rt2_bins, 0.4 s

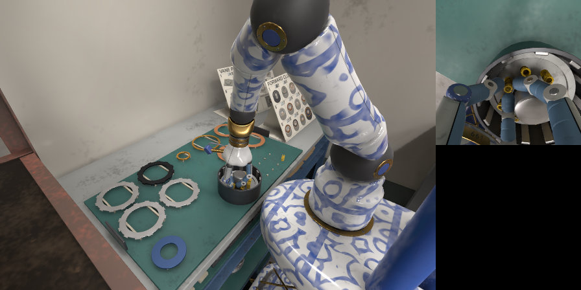R 352 47 66, 0 10 -99, 5 -99 -10, 14, tips 0 -14 146, 14 7 147, -13 7 146. Base. Camera 40 482 562, 55 -63 -54, -76 -65 -1

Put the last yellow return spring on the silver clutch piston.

0 128 127 146 128 128 128 228 128 127 128 128 128 128 128 128 128 128 128 128
